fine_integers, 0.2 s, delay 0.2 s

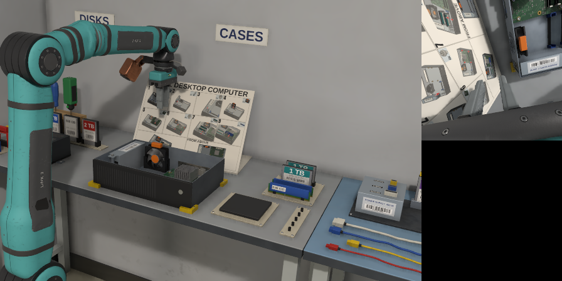R 609 -258 1009, 0 1 -100, -92 39 0, 26. Base. Camera -974 -509 1430, 94 5 -32, 6 -100 5
60873,-25838,100851,-17354,26134,88,2582,0,0,0

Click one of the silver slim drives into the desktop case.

55112,-39118,98598,-17465,26173,30,2582,0,7,1
